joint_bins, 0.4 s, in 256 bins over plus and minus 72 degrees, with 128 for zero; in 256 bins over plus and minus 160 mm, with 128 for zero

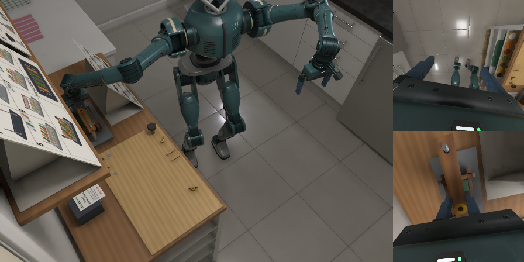R joints 109 43 102 84 64 61 48, 85 -709 133, -18 -4 -98, -24 97 1, 31. L joints 129 26 -119 65 124 -97 32, 540 209 391, 0 0 -100, 0 -100 0, 110. Torso joints 406. Base. Camera 1265 -565 1403, -55 21 -81, 35 94 1

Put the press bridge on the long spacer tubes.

127 128 128 127 127 128 129 0 128 128 128 128 128 128 128 255 128 128 128 128
